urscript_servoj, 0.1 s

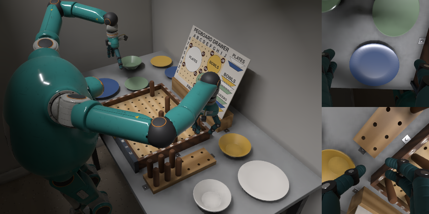R joints 78 77 -60 90 -85 94 73, 491 -373 150, -1 0 -100, -74 67 1, 31, tips 0 -25 146, 12 24 147, -12 24 146. L joints 94 92 -80 121 -77 83 -41, 378 314 165, 0 0 -100, 0 -100 0, 126, tips 0 75 145, 12 -74 147, -12 -74 147. Torso joints 481. Base. Camera -71 -1074 974, 36 69 -62, 88 -47 -2
servoj([1.3670, 1.3389, -1.0515, 1.5651, -1.4881, 1.6435, 1.2755]) # right
rq_move(192) # right
set_thumb([0.000, -0.025, 0.146]) # right
set_index([0.012, 0.024, 0.147]) # right
set_middle([-0.012, 0.024, 0.146]) # right
servoj([1.6464, 1.5975, -1.3890, 2.1146, -1.3362, 1.4543, -0.7072]) # left
rq_move(0) # left
set_thumb([0.000, 0.075, 0.145]) # left
set_index([0.012, -0.074, 0.147]) # left
set_middle([-0.012, -0.074, 0.147]) # left
set_torso([0.481])
set_base([0.000, 0.000, 0.0000])

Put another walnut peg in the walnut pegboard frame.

servoj([1.3682, 1.3400, -1.0510, 1.5719, -1.4884, 1.6441, 1.2816]) # right
rq_move(191) # right
set_thumb([0.000, -0.024, 0.146]) # right
servoj([1.6441, 1.6035, -1.3894, 2.1166, -1.3361, 1.4513, -0.7117]) # left
set_base([-0.028, 0.023, -0.0559])
